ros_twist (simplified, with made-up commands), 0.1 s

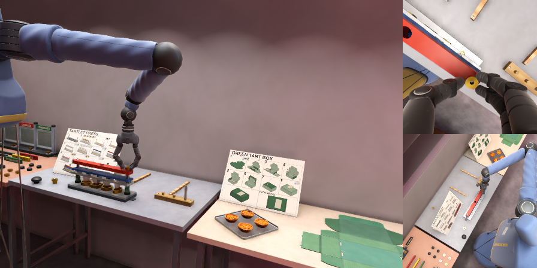R 432 -518 980, 0 0 -100, 41 -91 0, 23, tips 0 -23 176, 15 21 178, -15 22 178. Base. Camera -900 -1172 1419, 96 20 -17, 22 -97 7

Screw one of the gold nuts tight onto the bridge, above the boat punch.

twist: {linear: {x: 0.010, y: 0.004, z: 0.002}, angular: {x: 0.01, y: 0.01, z: -1.63}}
gripper: {position: 0.018}
thumb: {thumb_x: 0.000, thumb_y: 0.014, thumb_z: 0.005}
index: {index_x: 0.000, index_y: 0.018, index_z: 0.006}
middle: {middle_x: 0.000, middle_y: 0.016, middle_z: 0.001}
cmd_vel: {linear: {x: 0.000, y: 0.000}, angular: {z: 0.00}}
